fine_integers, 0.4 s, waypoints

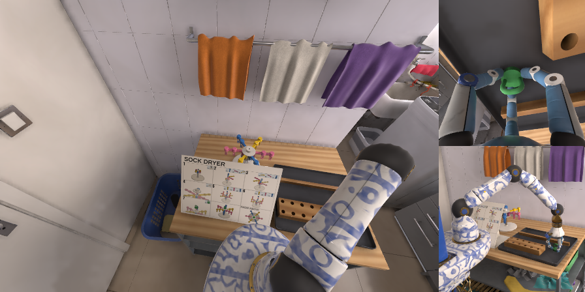R 423 -388 18, 0 0 -100, 74 67 0, 32, tips 0 -25 146, 22 13 146, -19 11 145. Base. Camera 18 164 798, 66 11 -74, 17 -99 0
42259,-38775,1832,-12786,-28689,-29,3234,0,-2456,14620,2216,1298,14602,-1921,1125,14548,0,0,0

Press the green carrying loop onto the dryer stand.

42249,-38690,5671,-12785,-28699,-47,1734,0,-447,13674,-282,-146,13154,479,-275,13148,-1,1,0
